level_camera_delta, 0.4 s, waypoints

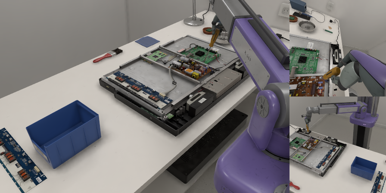R 349 523 1226, -25 97 6, 94 23 25, 3, tips 16 29 121, 16 61 122, 7 33 70, -8 29 64, -18 31 57. Camera 1596, -1 59 80, 100 2 0

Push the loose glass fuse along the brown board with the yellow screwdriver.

R540518469504542534497t502532485i506467485m500500500r500500500l501500500
